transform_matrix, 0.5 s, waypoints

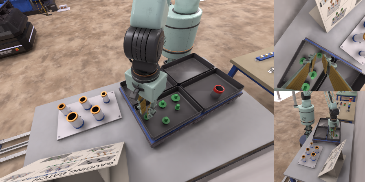R -541 -633 149, 0 0 -100, -51 86 0, 29. Base. Camera -647 -920 666, 16 62 -77, 94 -32 -7
matrix: -0.862 -0.507 0.002 -0.541 -0.507 0.862 0.000 -0.633 -0.002 -0.001 -1.000 0.149; gripper: 0.029
base: 0.000 0.000 0.000

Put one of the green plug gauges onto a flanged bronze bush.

matrix: -0.862 -0.506 0.001 -0.541 -0.506 0.862 -0.001 -0.633 0.000 -0.002 -1.000 0.128
